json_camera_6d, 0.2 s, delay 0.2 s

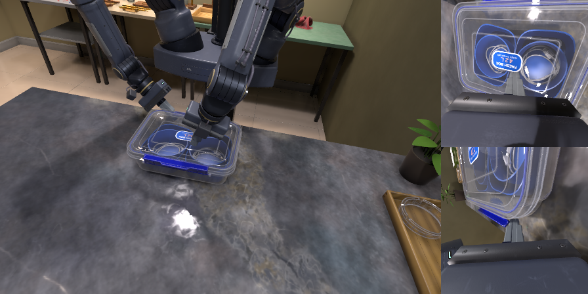R -161 -110 865, 67 69 28, -73 52 45, 0. L -73 -17 694, -39 52 76, 90 39 19, 0. Base. Camera 560, 8 -74 -67
{"right": {"position": [-0.161, -0.110, 0.865], "rotation": [-0.166, 0.509, -0.845, -0.726, 0.517, 0.454], "gripper": 0.000}, "left": {"position": [-0.073, -0.017, 0.694], "rotation": [0.194, -0.761, 0.619, 0.901, 0.387, 0.194], "gripper": 0.000}, "base": [0.000, 0.000, 0.000]}

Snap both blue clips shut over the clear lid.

{"right": {"position": [-0.159, -0.125, 0.850], "rotation": [-0.167, 0.506, -0.846, -0.724, 0.519, 0.453], "gripper": 0.000}, "left": {"position": [-0.073, -0.017, 0.697], "rotation": [0.194, -0.767, 0.611, 0.903, 0.384, 0.195], "gripper": 0.000}, "base": [0.000, 0.000, 0.000]}
